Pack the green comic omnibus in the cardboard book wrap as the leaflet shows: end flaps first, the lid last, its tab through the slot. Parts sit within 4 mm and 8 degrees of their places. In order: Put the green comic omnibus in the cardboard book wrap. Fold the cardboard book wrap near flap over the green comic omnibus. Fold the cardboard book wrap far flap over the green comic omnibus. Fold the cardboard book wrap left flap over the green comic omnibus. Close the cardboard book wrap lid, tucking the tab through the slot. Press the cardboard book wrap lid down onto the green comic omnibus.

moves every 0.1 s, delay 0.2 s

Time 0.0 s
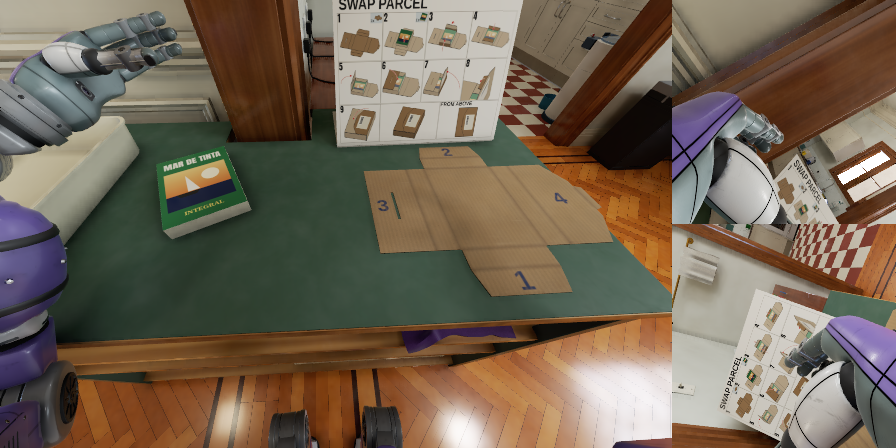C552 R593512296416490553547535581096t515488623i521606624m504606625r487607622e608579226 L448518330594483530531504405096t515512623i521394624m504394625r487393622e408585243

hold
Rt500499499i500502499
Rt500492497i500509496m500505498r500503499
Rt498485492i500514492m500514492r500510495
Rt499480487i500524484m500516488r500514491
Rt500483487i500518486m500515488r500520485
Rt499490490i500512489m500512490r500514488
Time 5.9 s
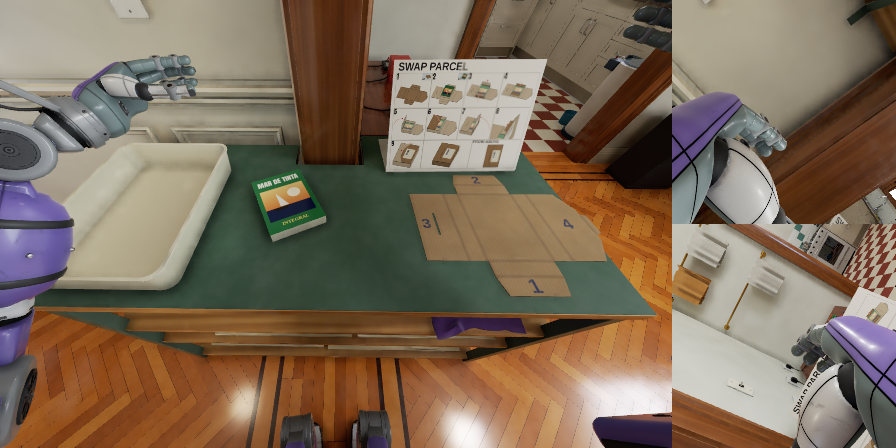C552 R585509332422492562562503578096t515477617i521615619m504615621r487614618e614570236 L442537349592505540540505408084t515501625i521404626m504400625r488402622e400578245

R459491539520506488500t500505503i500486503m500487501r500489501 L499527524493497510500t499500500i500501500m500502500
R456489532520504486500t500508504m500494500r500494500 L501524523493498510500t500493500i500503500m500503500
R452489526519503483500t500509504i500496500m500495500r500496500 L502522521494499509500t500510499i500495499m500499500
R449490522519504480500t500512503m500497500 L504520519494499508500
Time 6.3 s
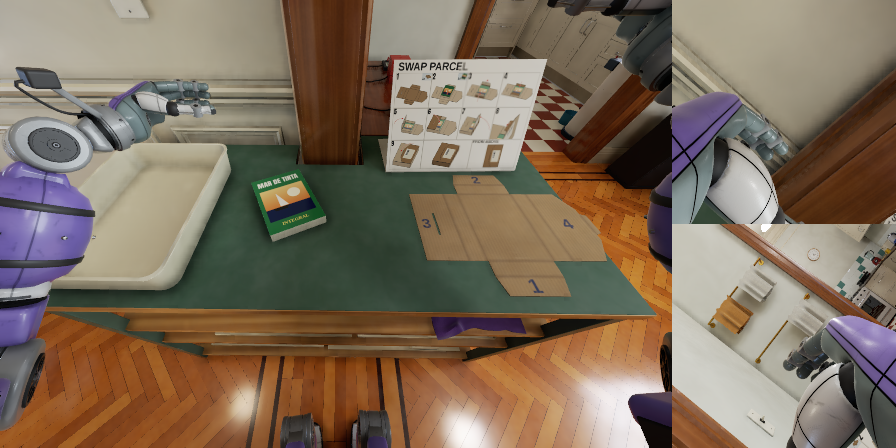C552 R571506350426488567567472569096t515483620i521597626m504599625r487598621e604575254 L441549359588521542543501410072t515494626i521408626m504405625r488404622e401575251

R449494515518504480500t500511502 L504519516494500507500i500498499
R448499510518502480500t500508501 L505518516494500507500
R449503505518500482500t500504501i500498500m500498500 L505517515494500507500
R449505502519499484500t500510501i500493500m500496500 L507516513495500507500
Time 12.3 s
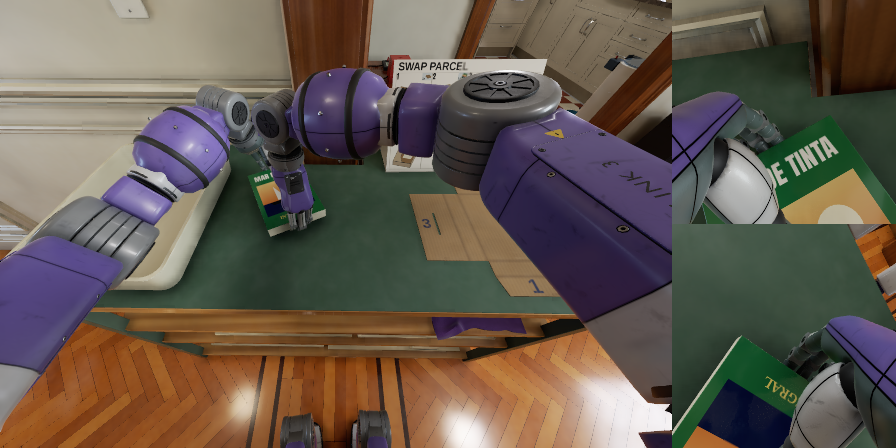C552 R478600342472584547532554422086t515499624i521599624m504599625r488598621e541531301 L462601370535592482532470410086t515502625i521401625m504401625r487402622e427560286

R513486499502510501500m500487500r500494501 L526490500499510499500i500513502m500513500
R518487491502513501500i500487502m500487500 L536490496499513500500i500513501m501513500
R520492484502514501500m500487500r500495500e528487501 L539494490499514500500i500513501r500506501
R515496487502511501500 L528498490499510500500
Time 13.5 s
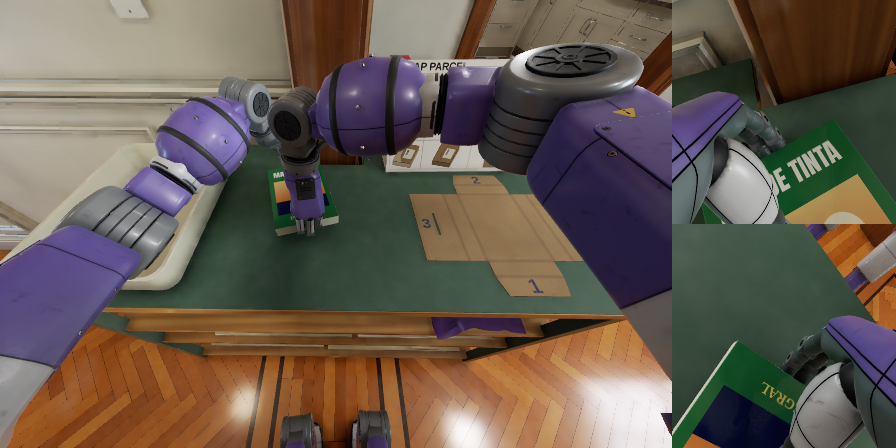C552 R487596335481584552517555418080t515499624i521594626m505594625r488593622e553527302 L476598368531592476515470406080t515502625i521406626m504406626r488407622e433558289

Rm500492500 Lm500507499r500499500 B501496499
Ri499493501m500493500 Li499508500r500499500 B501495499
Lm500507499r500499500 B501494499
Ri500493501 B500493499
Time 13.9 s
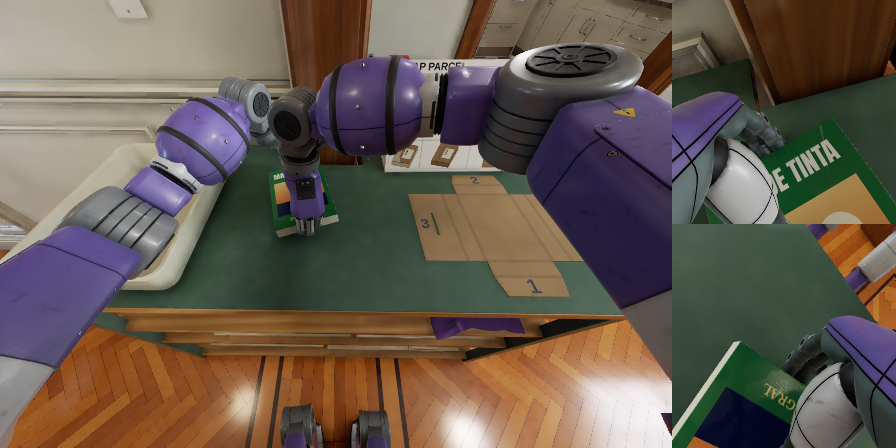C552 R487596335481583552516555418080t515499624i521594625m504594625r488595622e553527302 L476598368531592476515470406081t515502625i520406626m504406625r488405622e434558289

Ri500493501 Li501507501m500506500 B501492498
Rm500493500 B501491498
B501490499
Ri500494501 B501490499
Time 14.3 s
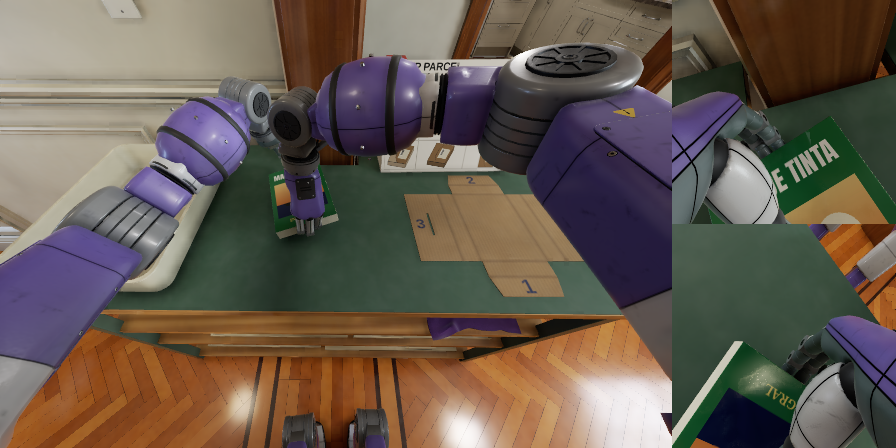C552 R487596335481583552516555418081t515499624i521594625m504594625r488595622e554527302 L476598368531592476515470406081t515502625i521405625m504406625r487405622e434558289

Rm499493500 B501489498
B501489498
Rm499493500 B501489498
B501490498
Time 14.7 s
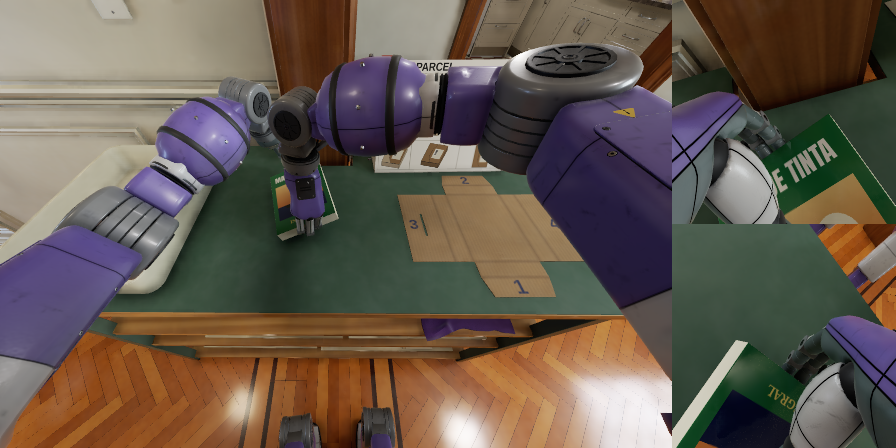C552 R487596335481583552516555418081t515499624i521595626m504595625r488595622e554527302 L476598368531592475514470406082t515502625i521405625m504405625r487405622e434558289

Rm500494500 Li500507501m501506500 B501490498
B501489499
B501490499
Ri500493500 B501490498
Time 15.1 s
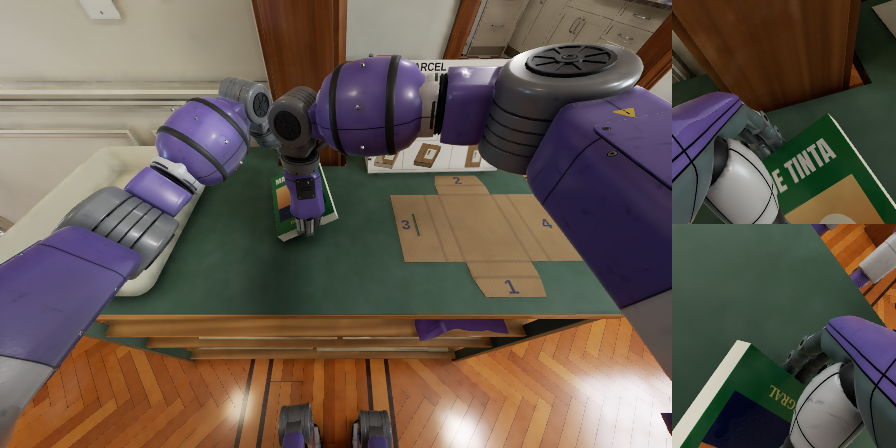C552 R487596335481583552516555418081t515499624i521595626m503595625r488595622e554527302 L476598368531592475514470406082t515502625i521405625m504405625r487405622e434558289

B501491498
B501492499
Rm501494500 B501493499
Lm500506500 B501494499
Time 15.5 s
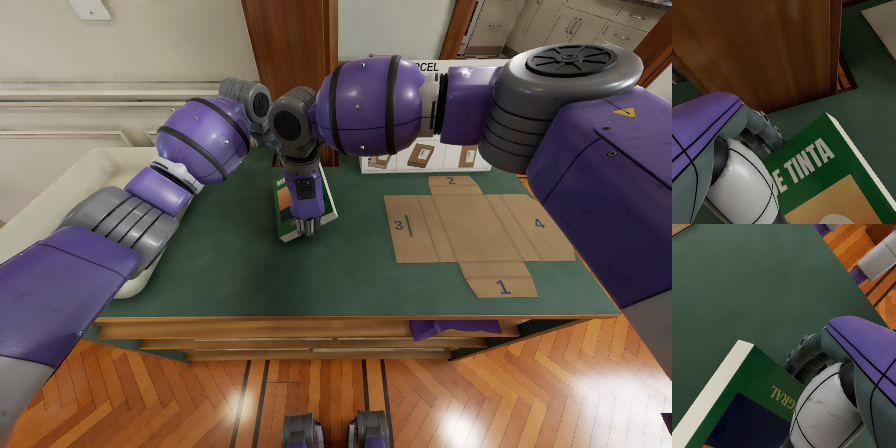C552 R486596335481583552516555418081t515499624i521595625m503595625r488595622e553527302 L476598368531592475514470406082t515502625i521405625m504405625r487405622e434558289

B501495499
Ri500494501 B500496499
Lm499506500
L502499498
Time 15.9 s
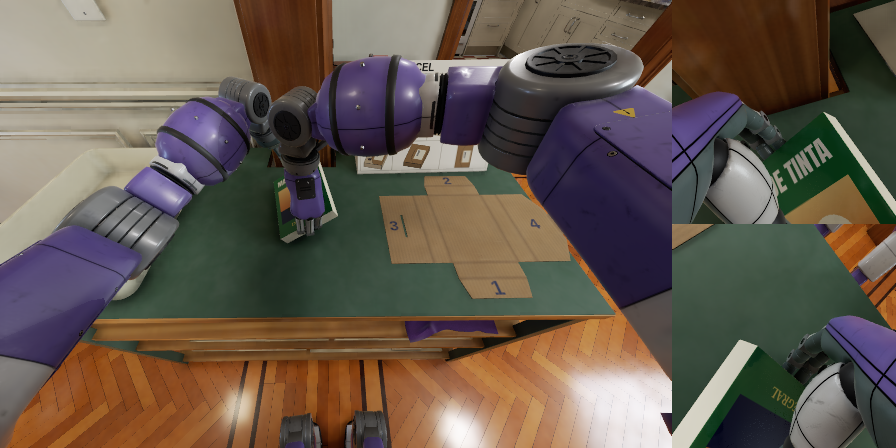C552 R487596335481583552516555418081t515499624i521595625m504595625r488595622e553527302 L476598368531592475514470406082t515502625i521405625m504405625r487405622e434558289

Li499507501 B501499500
hold
B500498500
Rm500493499 B500497500
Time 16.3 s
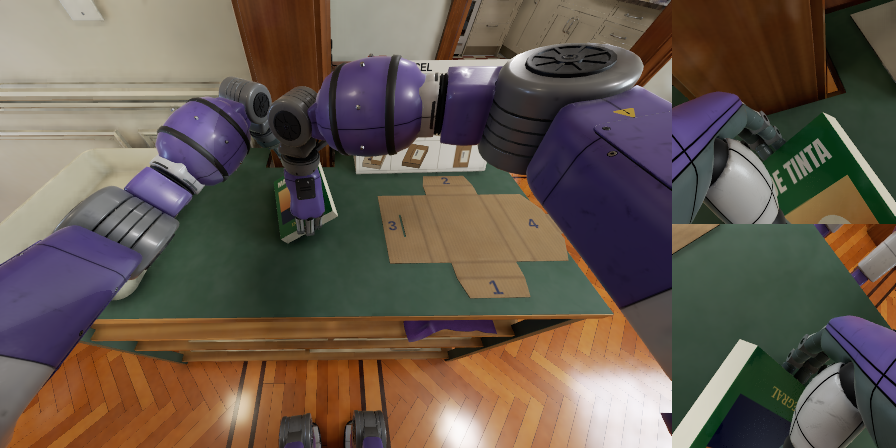C552 R487596335481583552516555418082t515499624i521595625m504595625r488595622e553527302 L476598368531592475514470406082t515502625i521405625m503405625r487405622e434558289

Ri499493501 B500496499
Li501508501m501507500 B501495499
Ri499493502 B501494499
B501493499
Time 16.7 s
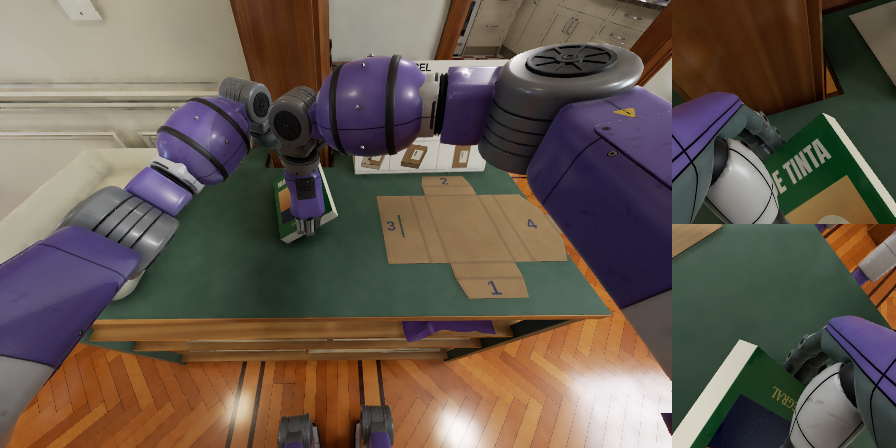C552 R487596335481583552516555418082t515499624i521595625m504595625r488595622e553527302 L476598368531592475514470406082t515502625i520405625m503405625r487405622e434558289

Rm500494500 B501492499
B501491499
Rm500494501 B501491498
B501491498
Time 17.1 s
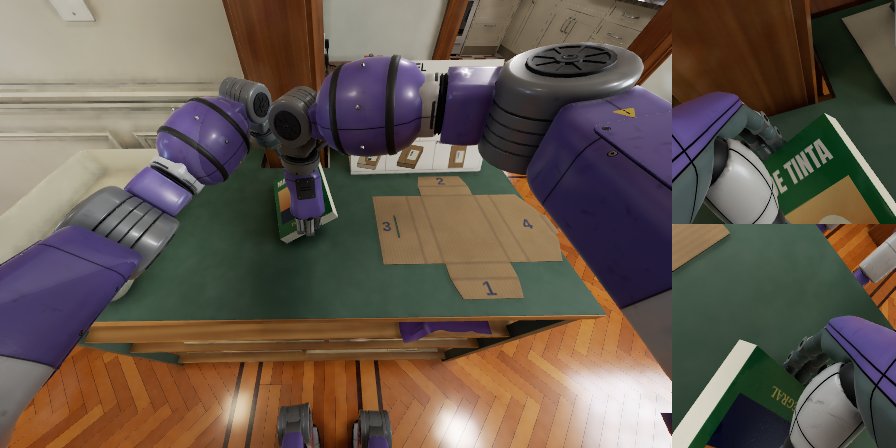C552 R487596335481583552516555418082t515499624i521596626m504595625r488595622e554527302 L476598368531592475514470406082t515502625i521405626m504405625r487405622e434558289

Ri500492500 B501490498
Lm500506500 B501489499
Ri500492500 B501489498
Li500507501 B501489498
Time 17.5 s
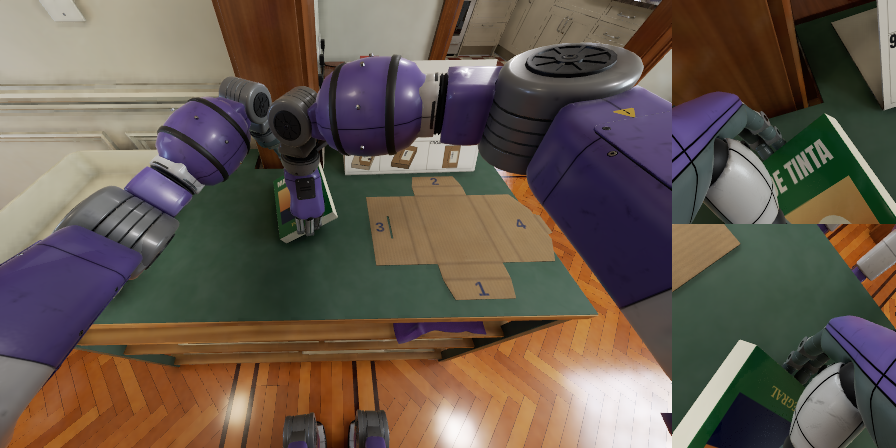C552 R487596335481583552516555418082t515499624i521595626m504595625r488595622e554526302 L476598368531592475514470406082t515502625i521405626m504405625r487405622e434558289

B501489498
B501489498
B501489498
B501489498
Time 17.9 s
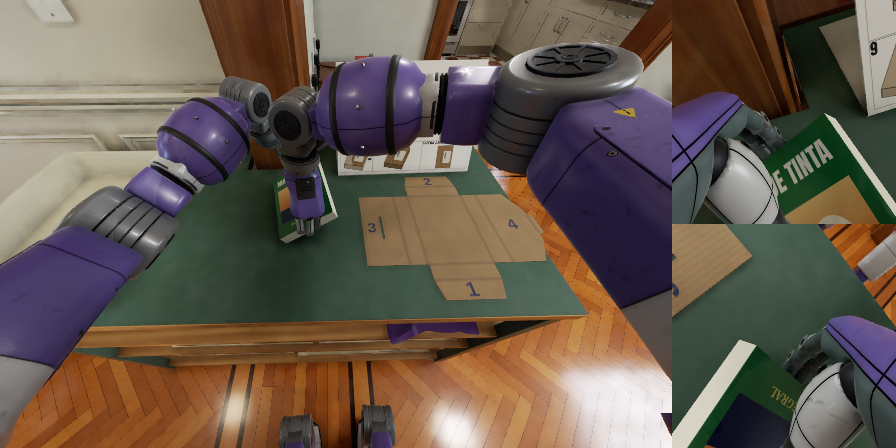C552 R487596335481583552516555418081t515499624i521595625m504595625r488595622e554527302 L476598368531592475514470406082t515502625i521405626m504405625r487405622e434558289

B501489499
B501490499
B501491499
B501491498
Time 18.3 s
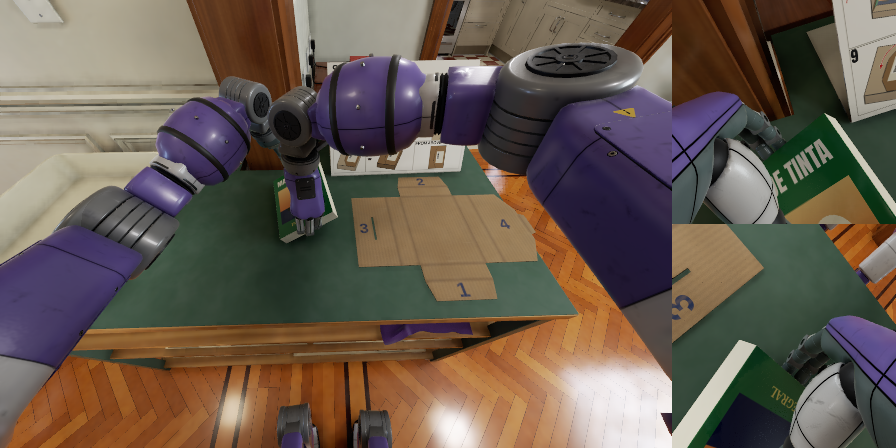C552 R486596335481583552516555418081t515499624i521595625m504595625r488595622e553527302 L476598368531592475514470406082t515502625i521405626m504405625r487405622e434558289

B501492498
B501492498
Li500508500 B501493499
B501494499
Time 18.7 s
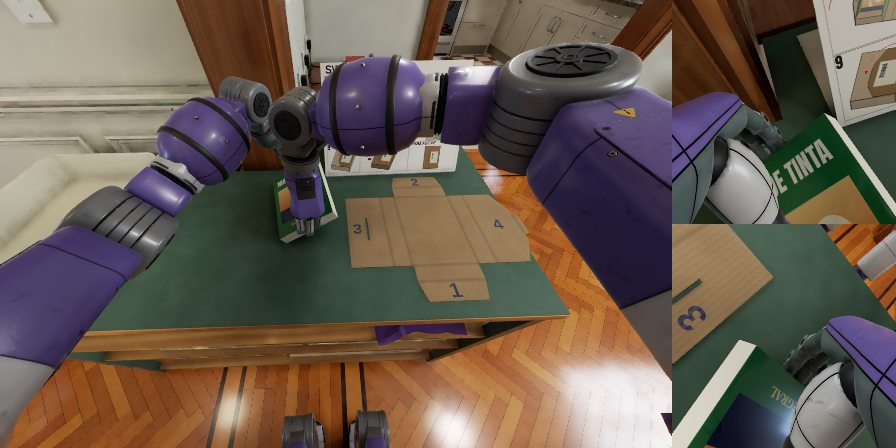C552 R486596335481583552516555418081t515499624i521595625m504595625r488595622e553527302 L476598368531592475515470406082t515502625i521405626m504405625r487405622e434558289

B501495499
B500496499
Li499507501 B500497500
hold
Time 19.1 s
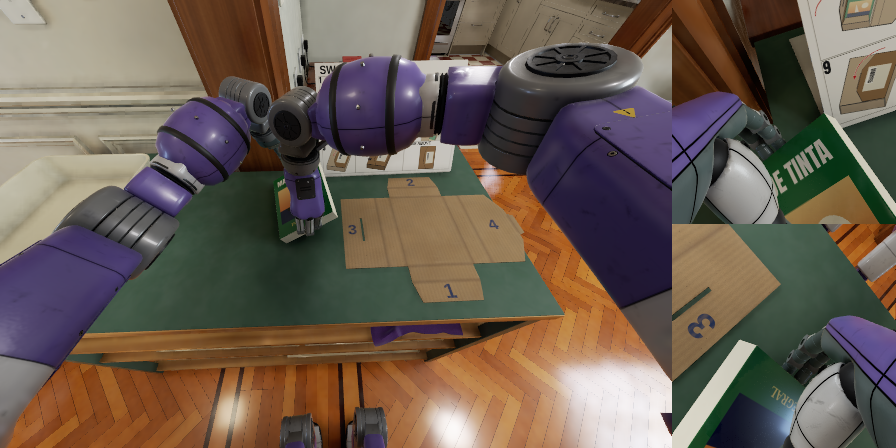C552 R487596335481583552516555418081t515499624i521595625m504595625r488595622e553527302 L476598368531592475515470406082t515502625i521405625m504405625r487405622e434558289

hold
Li500507501 B500497499
B501493499
Ri500493501 L503499498499501500500 B502487498
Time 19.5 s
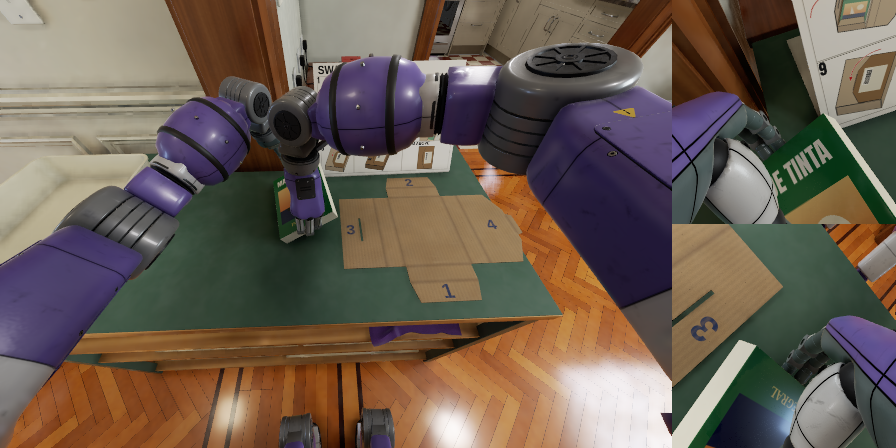C552 R487596335481583552516555418081t515499624i521595625m504595625r488595622e553527302 L476598368531592475514470406082t515502625i520405625m504405625r487405622e434558289

B502482497
B502476496
B503472496
B503468495
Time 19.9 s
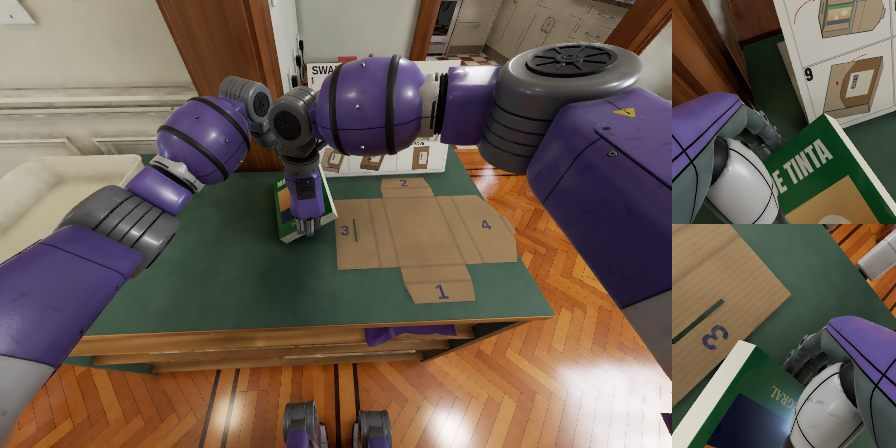C552 R487596335481583552516555418082t515499624i521595625m504595625r488595622e555526302 L476598368531592475514469406082t515502625i521405625m504405625r487405622e435558289

B504466494
B504464494
Rm499494499 Li501507501 B504463494
B504462494
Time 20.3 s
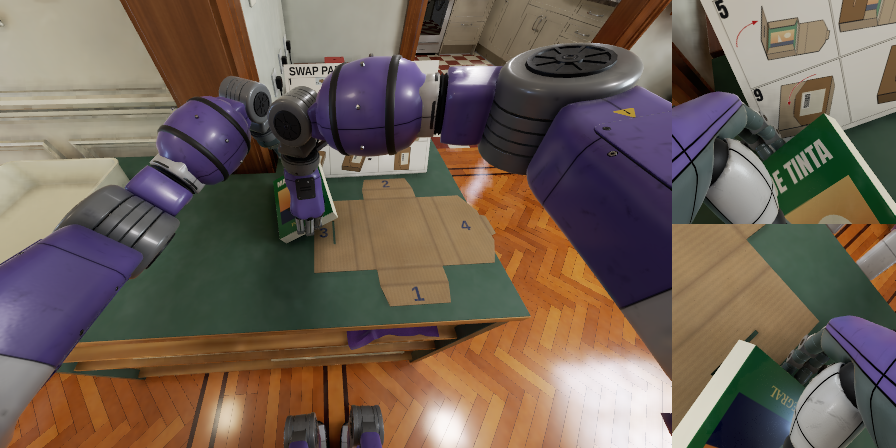C552 R486596335481583552516555418082t515499624i521595625m504595625r488595622e553527302 L476598368531592475514469406082t515502625i521405625m504405625r487405622e434558289

Ri500492501 B504463494
Rm500494500 B503465494
B503467494
B503470495
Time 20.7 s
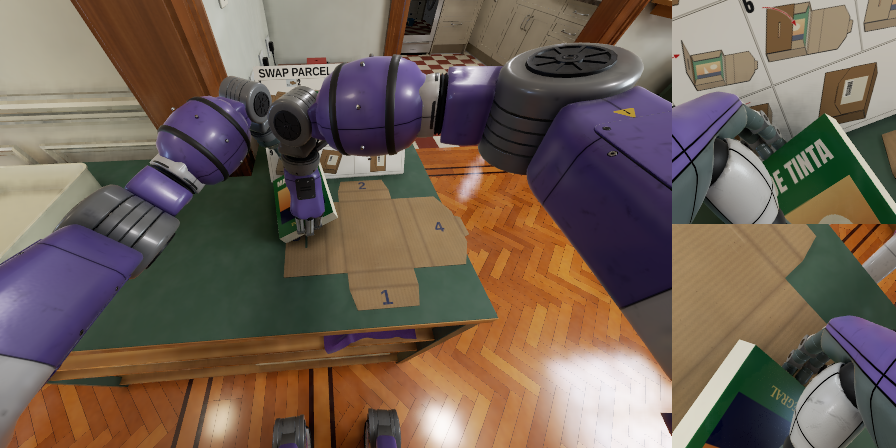C552 R486596335481583552516555418082t515499624i521595625m503595625r488595622e554527302 L476598368531592475514469406082t515502625i521405625m504405625r487405622e435558289

B503474496
Li499508501 B502479497
Rm501494501 B502485497
B501491498
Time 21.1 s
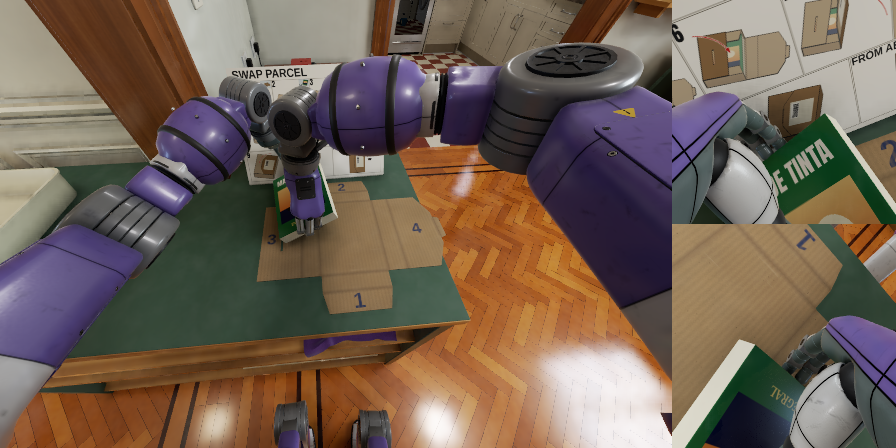C552 R486596335481583552516555418082t515499624i521595625m504595625r488595622e552527302 L476598368531592475514469406082t515502625i522405625m504405625r487405622e433558289

hold
hold
hold
R510500493501504500500 L516502489500504499500
